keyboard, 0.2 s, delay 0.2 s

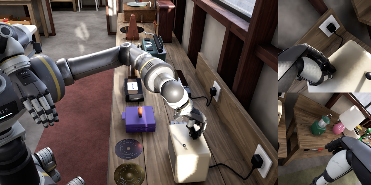R -243 360 461, 0 100 0, 75 0 -66, 81, tips 13 -10 103, 18 89 104, 3 90 105, -11 90 102, -24 88 86. L 205 573 607, -2 100 0, -100 -2 -7, 6, tips 13 -28 105, 21 -47 105, 5 -47 105, -8 -35 47, -18 -35 42. Camera 1601, 0 55 84, 100 -1 0

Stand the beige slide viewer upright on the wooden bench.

L> f3 x6 thumb -4 18 18 index 3 -10 7 middle 0 -9 7
